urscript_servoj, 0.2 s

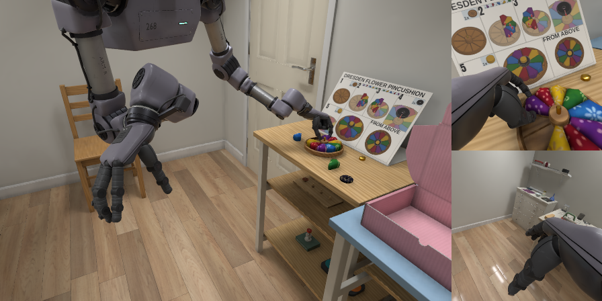R joints -11 -8 130 -51 -93 81, 340 -370 254, 34 -12 -93, -6 -99 10, 96, tips 15 -12 123, 26 105 124, 5 106 125, -16 106 122, -40 102 103. L joints -17 34 77 -14 -26 98, 396 576 37, 38 -10 -92, -50 -86 -11, 17, tips 14 -24 124, 22 -68 126, 5 -44 63, -12 -42 56, -28 -40 51. Torso joints 741. Base. Camera 706 -634 566, -51 73 -45, 83 56 -1
servoj([-0.1905, -0.1398, 2.2649, -0.8823, -1.6289, 1.4164]) # right
rq_move(0) # right
set_thumb([0.015, -0.012, 0.123]) # right
set_index([0.026, 0.105, 0.124]) # right
set_middle([0.005, 0.106, 0.125]) # right
set_ring([-0.016, 0.106, 0.122]) # right
set_little([-0.040, 0.102, 0.103]) # right
servoj([-0.3001, 0.5931, 1.3402, -0.2417, -0.4557, 1.7029]) # left
rq_move(210) # left
set_thumb([0.014, -0.024, 0.124]) # left
set_index([0.022, -0.068, 0.126]) # left
set_middle([0.005, -0.044, 0.063]) # left
set_ring([-0.012, -0.042, 0.056]) # left
set_little([-0.028, -0.040, 0.051]) # left
set_torso([0.741])
set_base([0.000, 0.000, 0.0000])

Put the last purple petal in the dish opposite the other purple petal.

servoj([-0.3008, 0.5936, 1.3408, -0.2414, -0.4567, 1.7033]) # left
rq_move(200) # left
set_thumb([0.014, -0.021, 0.124]) # left
set_index([0.022, -0.071, 0.126]) # left
set_middle([0.005, -0.045, 0.063]) # left
set_ring([-0.012, -0.041, 0.056]) # left
set_little([-0.027, -0.040, 0.051]) # left
set_base([0.000, 0.000, -0.0005])
